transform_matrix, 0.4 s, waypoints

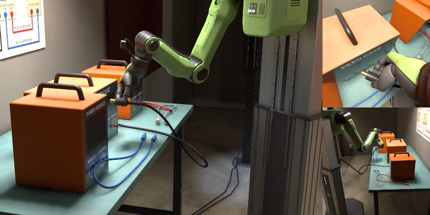R 505 -267 174, 50 32 -80, -24 -84 -48, 20, tips 14 28 124, 25 63 125, 7 63 125, -10 43 55. Base. Camera 1431 1018 588, -63 -73 -27, -76 65 1
matrix: 0.834 -0.238 0.498 0.505 -0.433 -0.841 0.323 -0.267 0.342 -0.485 -0.805 0.174; gripper: 0.020; thumb: 0.014 0.028 0.124; index: 0.025 0.063 0.125; middle: 0.007 0.063 0.125; ring: -0.010 0.043 0.055
base: 0.000 0.000 0.000

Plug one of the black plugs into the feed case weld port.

matrix: 0.687 -0.276 0.672 0.616 -0.655 -0.636 0.408 -0.191 0.315 -0.721 -0.618 0.117; gripper: 0.005; thumb: 0.023 0.065 0.107; index: 0.021 0.042 0.117; middle: 0.005 0.044 0.115
base: 0.000 0.000 -0.001
